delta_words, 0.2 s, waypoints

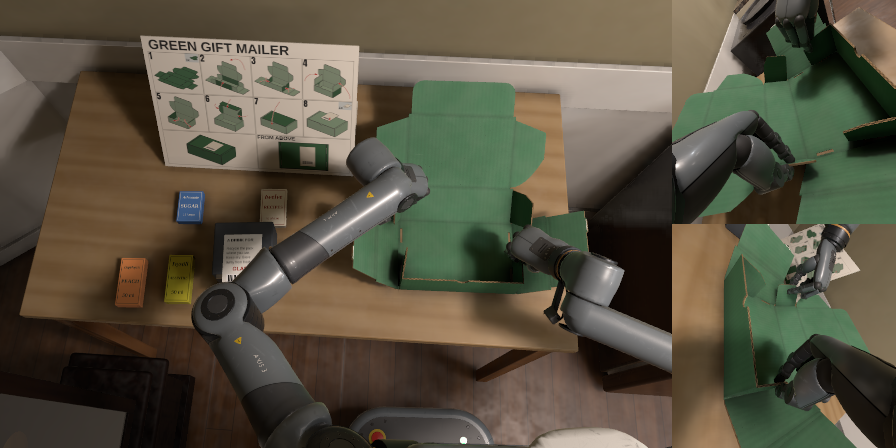R 352 1154 352, 14 98 16, -71 -1 71, 0, tips 16 42 122, 24 53 123, 6 45 64, -14 43 56. L 111 1138 466, -20 98 1, -94 -19 -28, 0, tips 15 -35 122, 24 -48 124, 6 -44 69, -13 -40 61. Base. Camera 1213, -1 94 35, 100 2 0

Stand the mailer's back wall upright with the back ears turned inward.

R right 1 down 4 tipaway 0t507515494i499486493m500500500r500500500 L right 2 down 3 near 17 tipaway 5t504479492i498523487m500500498r500500498 B500500500
